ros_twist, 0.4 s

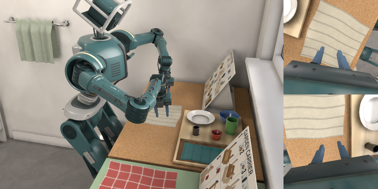R 352 6 845, 9 19 -98, 97 19 13, 42. L 307 195 843, 3 -28 -96, -97 -22 4, 42. Base. Camera 657 -1284 1616, -28 85 -45, 95 31 0

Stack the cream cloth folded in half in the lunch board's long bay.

right_twist: {linear: {x: -0.102, y: 0.074, z: -0.017}, angular: {x: 0.06, y: 0.22, z: -0.28}}
right_gripper: {position: 0.042}
left_twist: {linear: {x: -0.038, y: 0.129, z: -0.021}, angular: {x: 0.14, y: -0.02, z: -0.35}}
left_gripper: {position: 0.042}
cmd_vel: {linear: {x: 0.000, y: 0.000}, angular: {z: 0.000}}
